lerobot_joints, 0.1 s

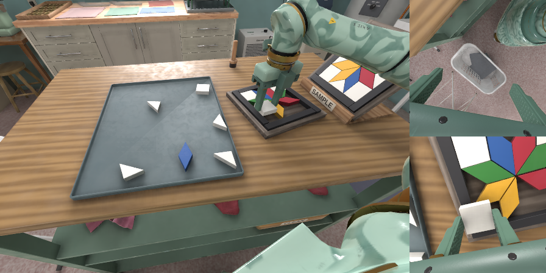R joints 96 75 -75 111 -131 124 -1, 437 -390 998, 0 0 -100, -11 -99 0, 46. L joints 155 81 -115 139 164 -129 -149, 299 317 1082, 1 0 -100, -97 -26 -1, 110. Torso joints 277. Base. Head -28 48. Camera 160 -37 1310, 59 -31 -74, -47 -88 0
{"right_j1.pos": 95.6, "right_j2.pos": 74.7, "right_j3.pos": -75.4, "right_j4.pos": 111.3, "right_j5.pos": -130.9, "right_j6.pos": 124.4, "right_j7.pos": -0.6, "right_grip.pos": 42, "left_j1.pos": 155.4, "left_j2.pos": 80.6, "left_j3.pos": -114.9, "left_j4.pos": 139.1, "left_j5.pos": 164.2, "left_j6.pos": -128.5, "left_j7.pos": -149.3, "left_grip.pos": 100, "t1.pos": 277.0, "forward.pos": 0.0, "left.pos": 0.0, "turn_left.pos": 0.0, "pan.pos": -28.1, "tilt.pos": 48.0}

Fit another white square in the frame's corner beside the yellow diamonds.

{"right_j1.pos": 94.4, "right_j2.pos": 78.5, "right_j3.pos": -75.7, "right_j4.pos": 113.6, "right_j5.pos": -130.4, "right_j6.pos": 122.6, "right_j7.pos": -2.8, "right_grip.pos": 39, "left_j1.pos": 155.3, "left_j2.pos": 80.5, "left_j3.pos": -114.9, "left_j4.pos": 139.1, "left_j5.pos": 164.1, "left_j6.pos": -128.5, "left_j7.pos": -149.3, "left_grip.pos": 100, "t1.pos": 277.0, "forward.pos": 0.0, "left.pos": 0.0, "turn_left.pos": 0.0, "pan.pos": -28.1, "tilt.pos": 48.0}
